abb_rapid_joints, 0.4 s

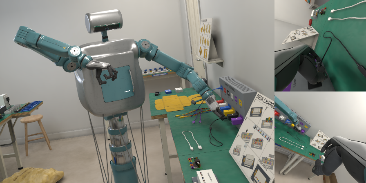R joints -23 130 27 133 77 -14 43, 424 -150 1171, 18 19 -97, 68 68 26, 18, tips 17 24 106, 17 70 108, 7 44 74. L joints 32 49 -42 85 23 -43 2, 562 400 869, 24 45 -86, -89 45 -1, 10, tips 17 -29 107, 18 -65 108, 6 -43 71. Torso joints 379. Base. Camera 1900 -671 1424, -90 40 -20, 43 89 -15
T_ROB_R: MoveAbsJ [-22.6,130.4,27.1,132.5,76.7,-13.6,43.1], vmax, fine, tool0;
T_ROB_R: g_MoveTo 17.8;
T_ROB_R: Set_thumb [16.7,23.9,105.9];
T_ROB_R: Set_index [16.9,69.6,107.6];
T_ROB_R: Set_middle [6.6,43.7,73.9];
T_ROB_L: MoveAbsJ [32.5,48.7,-42.2,85.1,23.1,-43.0,1.6], vmax, fine, tool0;
T_ROB_L: g_MoveTo 10.3;
T_ROB_L: Set_thumb [17.5,-28.6,106.8];
T_ROB_L: Set_index [17.5,-64.5,107.7];
T_ROB_L: Set_middle [6.2,-43.4,70.7];
Set_torso [378.6];
Set_base [0.0,0.0,0.0];

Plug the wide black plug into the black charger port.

T_ROB_R: g_MoveTo 18.3;
T_ROB_R: Set_thumb [16.5,23.7,106.2];
T_ROB_R: Set_index [16.7,69.7,107.6];
T_ROB_R: Set_middle [6.6,43.7,74.0];
T_ROB_L: MoveAbsJ [32.8,48.1,-42.4,84.9,22.9,-43.8,1.7], vmax, fine, tool0;
T_ROB_L: g_MoveTo 7.2;
T_ROB_L: Set_thumb [17.4,-32.1,106.8];
T_ROB_L: Set_index [17.5,-61.2,107.8];
T_ROB_L: Set_middle [6.2,-43.7,74.2];
Set_base [-0.1,0.2,0.0];
